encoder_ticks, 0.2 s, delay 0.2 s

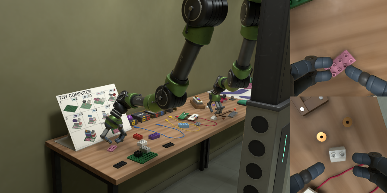R joints 48 21 60 19 -49 147, 465 -619 42, -7 3 -100, -91 40 7, 42, tips 0 -30 130, 12 29 131, -12 29 131. L joints -11 18 63 -40 -77 -91, 581 193 38, -1 0 -100, 34 94 -1, 19, tips 0 19 129, 12 -17 130, -12 -17 130. Torso joints 738. Base. Camera -494 1161 672, 64 -72 -26, -74 -67 2
2599,2287,2731,2264,1488,3720,42,0,-30,130,12,29,131,-12,29,131,1923,2255,2760,1589,1169,1012,19,0,19,129,12,-17,130,-12,-17,130,738,0,0,2048

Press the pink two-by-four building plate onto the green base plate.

2600,2286,2731,2264,1488,3719,42,0,-30,130,12,29,131,-12,29,131,1930,2294,2701,1585,1174,1042,19,0,18,129,12,-17,130,-12,-17,130,738,0,0,2048
